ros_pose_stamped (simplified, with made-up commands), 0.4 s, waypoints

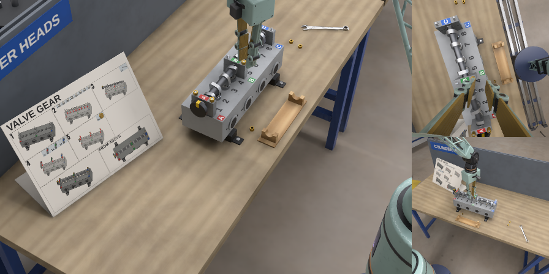R 687 -179 227, 0 0 -100, -91 41 0, 30. Camera 59 1106 1438, 35 -58 -74, -86 -51 0
pose: {position: {x: 0.6874, y: -0.1787, z: 0.2268}, orientation: {x: -0.542, y: 0.841, z: -0.001, w: 0.000}}
gripper: {position: 0.0302}

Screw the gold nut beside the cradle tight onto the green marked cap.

pose: {position: {x: 0.6738, y: -0.1645, z: 0.2254}, orientation: {x: -0.717, y: 0.697, z: 0.001, w: 0.001}}
